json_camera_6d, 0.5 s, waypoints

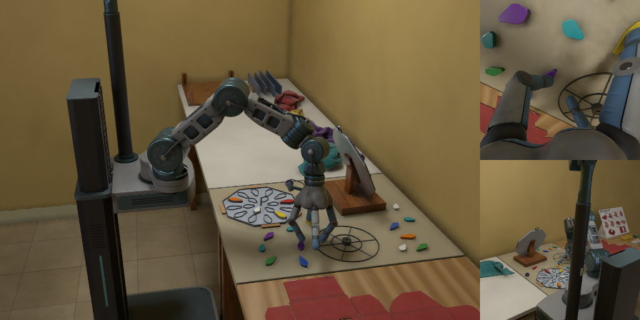R 215 227 1546, -1 98 19, 100 2 -5, 40, tips 0 -29 158, 127 0 135, 0 30 157, -124 0 138. Base. Camera 884, 0 -91 -42
{"arm": {"position": [0.215, 0.227, 1.546], "rotation": [0.057, -0.190, 0.980, 0.998, 0.020, -0.055], "gripper": 0.040, "thumb": [0.000, -0.029, 0.158], "index": [0.127, 0.000, 0.135], "middle": [0.000, 0.030, 0.157], "ring": [-0.124, 0.000, 0.138]}, "base": [0.000, 0.000, 0.000]}

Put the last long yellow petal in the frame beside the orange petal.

{"arm": {"position": [0.200, 0.241, 1.518], "rotation": [0.057, -0.177, 0.982, 0.998, 0.022, -0.054], "gripper": 0.040, "thumb": [0.000, -0.029, 0.158], "index": [0.120, 0.000, 0.141], "middle": [0.000, 0.030, 0.157], "ring": [-0.124, 0.000, 0.138]}, "base": [0.000, 0.000, 0.000]}
